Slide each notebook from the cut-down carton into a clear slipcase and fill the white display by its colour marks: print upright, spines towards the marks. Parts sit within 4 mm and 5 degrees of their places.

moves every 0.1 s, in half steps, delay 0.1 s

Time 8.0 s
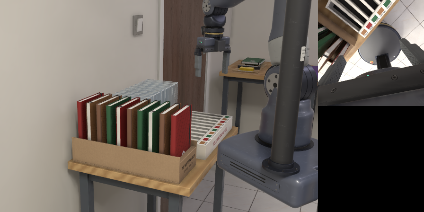C517 R547570587500600500585500553110e586469524

hold
B502497504
B507491514
R502500501 B514482528
B521474541
B527466553
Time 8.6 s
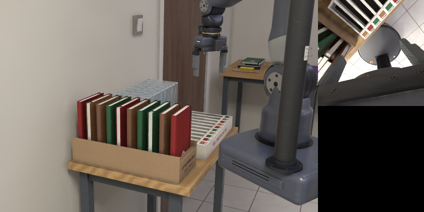C517 R545569590500600500581499558110e586469528

B532461562
B536456569
B538454572
B540454575
B539455574
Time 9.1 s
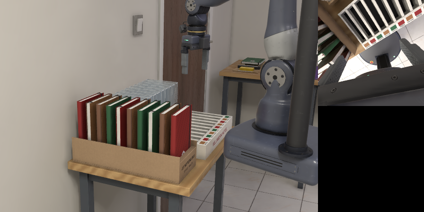C517 R532569602500600500565500576110e588469551

B536458568
B532461562
B526468551
B520474541
B514482528
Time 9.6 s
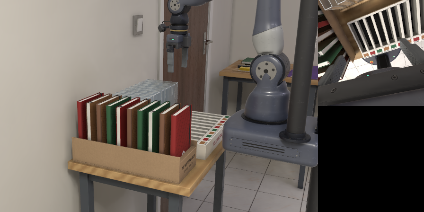C517 R517570610500600500545500589110e583469574

B507491513
hold
hold
hold
hold
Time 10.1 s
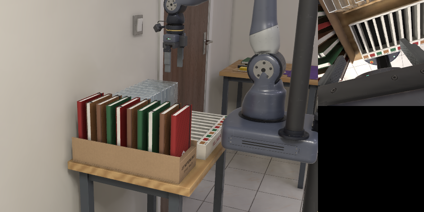C517 R515570611500600500542500591110e581469579

R498500488500490500460
R494502468500476500460
R491502446500460500460
R487504430500446500460
R486504422500438500460
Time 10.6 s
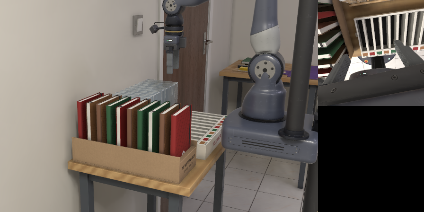C517 R513570603501600501521499598086e582469578

R486504422498438501460
R485504420498438501460
R485504420498440501465
R485504420498438501500
R484504423498438501500
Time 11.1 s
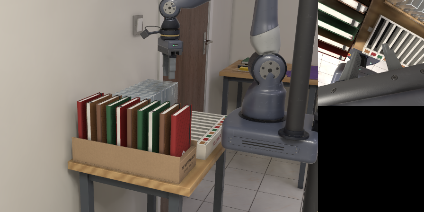C517 R508571581500600501463499593041e581469575

R483504421498438501500
R485504420500440500500
R484504423500440500500
R485504426498444501500
R489502442498456501500
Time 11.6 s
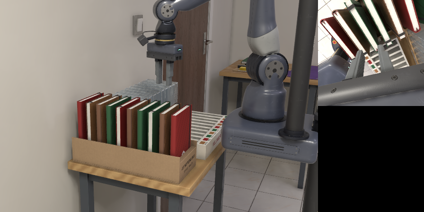C517 R503573559500600501418500558028e576470572

R494502462498468501500
R497500482498484501500
hold
hold
hold
hold
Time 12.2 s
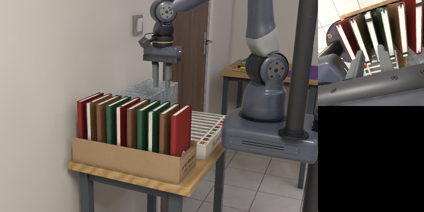C517 R502573552500600500409500541028e573471570

hold
R501498504
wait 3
R500518504
R498540507
R496560512
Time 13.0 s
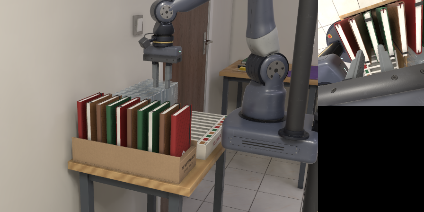C517 R502574552500600500409500541028e572471570

R495570515500502500500
R498570511
R500564504
R501546502
R501528502500500500484
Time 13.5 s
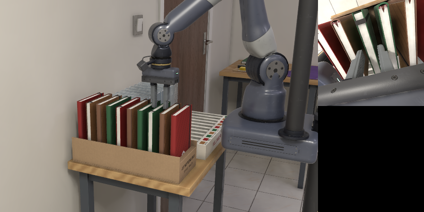C517 R501592555500600500409500541028e560474567

R503512501
R503504501
hold
R501496502
R501480502500500500495
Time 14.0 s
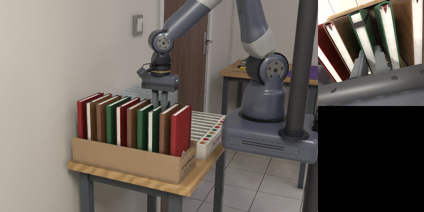C517 R501596555500600500409500542017e557475567

R501458502
R502432499
R502406499
R500384500
R501376502
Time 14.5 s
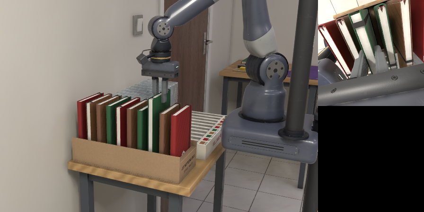C517 R501583554501600500409500542017e566472569

R503374507
R506374515
R511378524
R513394534501502502500
R509424548501510502500
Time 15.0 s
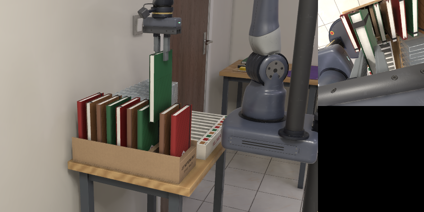C517 R502549557501600500409500542017e582469573

R505458564500518500500
R501482594500530500500
R499494618500538500500
R502498625500542500500
R501498628500544500500
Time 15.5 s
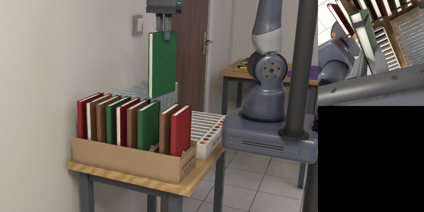C517 R503538578500600500420500560017e587469575

R499500630502544499500
R499500629502544499500
R499500630503544501500
R499498630501544502500
R500498626500544500500
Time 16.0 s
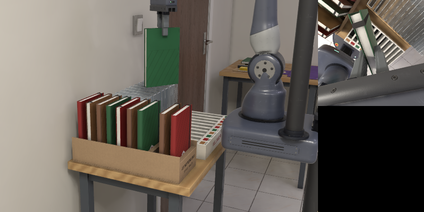C517 R504538613500600500451500587017e581469579

R500500626502544499500
R499500629502544499500
R500500632500544500500
R499500630500544500500
R500500626502544499500
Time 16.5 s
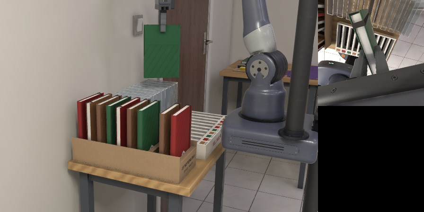C517 R504538648500600499491501600017e568474593

R498502627503544501500
R499508624501542502500
R501522606500536500500
R502536591502530499500
R500538570502524499500
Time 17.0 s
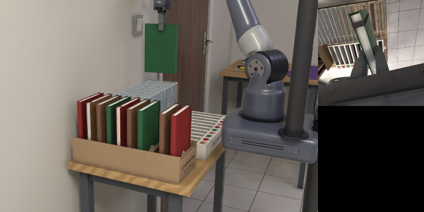C517 R504541681500600499529501596017e557485615

R501532549500516500500
R502518523501508502500
hold
hold
hold
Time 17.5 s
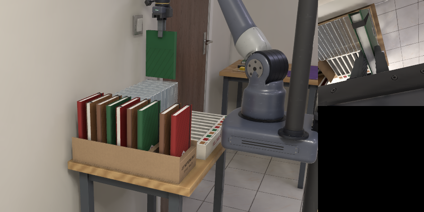C517 R505548693500600500542500591017e554492624

hold
hold
R500496496
R502494495
R502494495
hold
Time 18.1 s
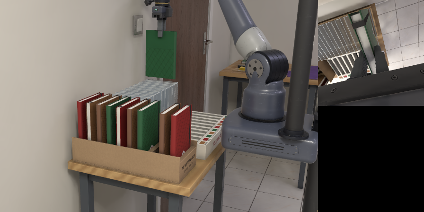C517 R504548692500600500542500591017e554492623

hold
hold
R506504500
R511510500
R511512500500502500500
R506510498
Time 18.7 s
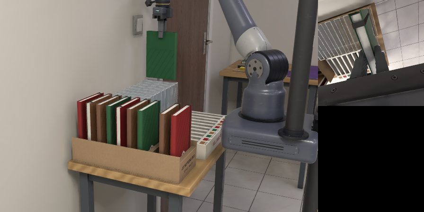C517 R505549692500600500542500591017e555491623

R503508497
R501506497
R502508499
R502514499
R501536497
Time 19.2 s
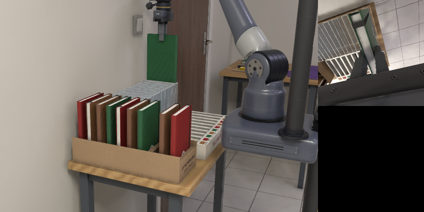C517 R506553692500600500542500591017e555491623

R501558497
R501574497
R502580499
R501582497499500498500
R501582497
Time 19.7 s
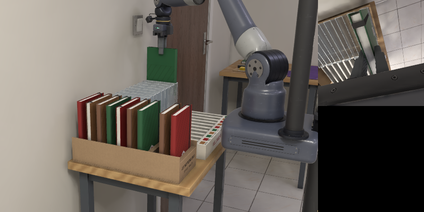C517 R506569692500600500542500591017e554493624

R501580497
R501576497
R502562499
R502546499
R502526499
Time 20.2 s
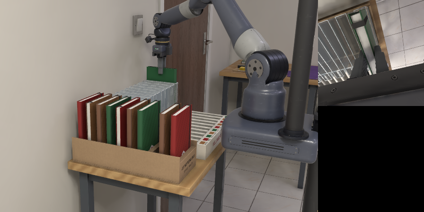C517 R505591692501600500542500591017e550499629

R501514497500500500514
hold
hold
hold
hold
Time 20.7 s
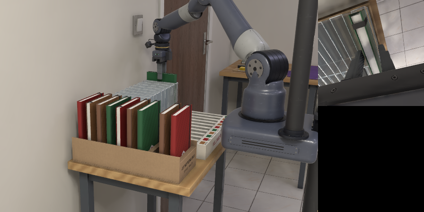C517 R505596692501600500542500591031e550500630

hold
hold
hold
hold
hold
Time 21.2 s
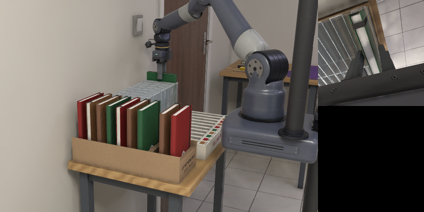C517 R505596692501600500542500591031e550500630

hold
R502512499
R502526499501500502500
R500536500
R500536500
